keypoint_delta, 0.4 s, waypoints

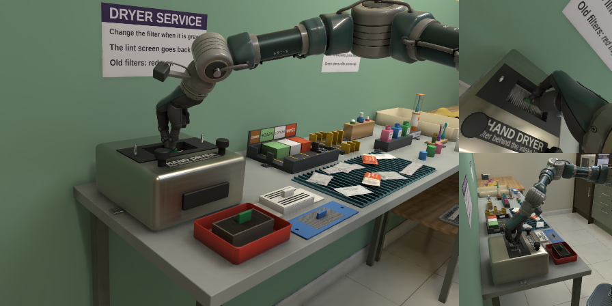R -111 245 814, 1 100 0, -69 0 72, 0, tips 14 44 124, 19 52 125, 8 52 125, -10 40 60, -21 40 55. Base. Camera 372, 2 30 95, 100 -8 0

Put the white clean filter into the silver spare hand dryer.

R502512500500500500500500500t505533482i500483492m496485491r499501497l500501497 B501500500
